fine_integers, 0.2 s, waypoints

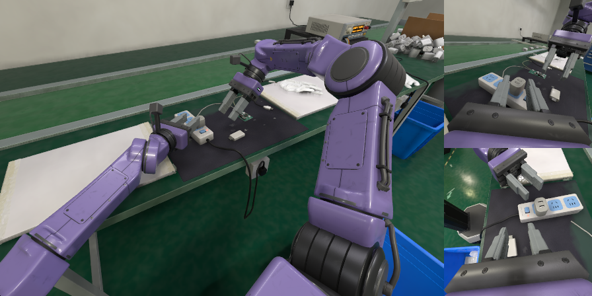R 488 -467 89, 11 70 -71, 99 -15 0, 42. L 553 -362 80, 37 -92 -13, -93 -37 -2, 36. Camera 109 -59 434, 53 -53 -67, -71 -71 0
48830,-46669,8936,-19076,-16451,-7903,4196,55313,-36209,7999,15890,-10989,14241,3600

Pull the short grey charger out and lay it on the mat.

53370,-45000,9006,-19064,-16428,-7945,4196,55567,-36157,7418,15711,-12206,14404,3600
